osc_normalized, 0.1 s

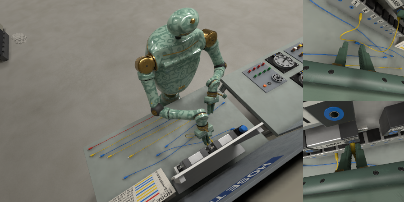R 570 -90 186, 62 -1 -79, -1 -100 0, 11. L 408 80 169, 61 -35 -71, -1 -90 43, 26. Base. Camera 630 -458 1132, -47 18 -86, 47 88 -6

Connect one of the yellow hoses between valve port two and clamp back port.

[0.018, -0.002, 0.001, 0.000, 0.000, 0.000, 1.00, 0.000, 0.000, 0.000, 0.000, 0.000, 0.000, 0.53, -0.002, 0.000, 0.000]
